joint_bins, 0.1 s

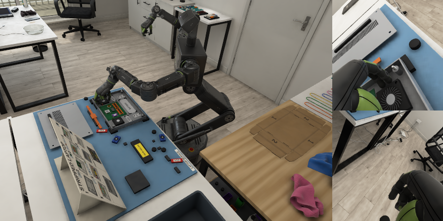R joints 98 105 -69 103 118 -89 -36, 304 -478 206, 0 0 -100, 76 64 0, 17, tips 17 24 107, 17 70 108, 7 43 74, -10 40 66, -21 39 59. L joints 84 37 -88 91 48 -85 86, 592 211 34, 0 1 -100, -87 -50 0, 60, tips 15 -9 125, 24 -84 125, 6 -84 125, -10 -42 56, -22 -42 51. Torso joints 257. Base. Camera 333 1417 954, -10 -76 -64, -99 7 7

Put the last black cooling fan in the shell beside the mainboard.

128 128 128 128 128 128 128 47 128 128 128 128 128 128 128 128 128 128 128 128 128 128 128 131 128 130 129 130 125 126 165 128 128 128 128 128 128 128 128 128 128 128 129 128 128 128 128 128 128 128
